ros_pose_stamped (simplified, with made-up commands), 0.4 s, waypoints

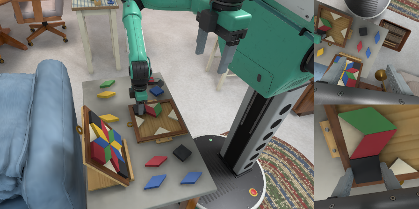R 450 -237 34, 1 -1 -100, 19 98 0, 53. L 391 79 463, 0 -1 -100, 0 100 -1, 79. Camera 712 411 724, -35 -63 -69, -90 44 5
right_pose: {position: {x: 0.4496, y: -0.2372, z: 0.0338}, orientation: {x: 0.093, y: 0.996, z: -0.003, w: 0.006}}
right_gripper: {position: 0.0534}
left_pose: {position: {x: 0.3914, y: 0.0786, z: 0.4635}, orientation: {x: -0.001, y: 1.000, z: -0.005, w: 0.001}}
left_gripper: {position: 0.0795}

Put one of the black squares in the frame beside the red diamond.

right_pose: {position: {x: 0.4494, y: -0.2380, z: 0.0309}, orientation: {x: 0.093, y: 0.996, z: -0.003, w: 0.007}}
right_gripper: {position: 0.0478}
left_pose: {position: {x: 0.3914, y: 0.0782, z: 0.4636}, orientation: {x: -0.001, y: 1.000, z: 0.001, w: 0.000}}
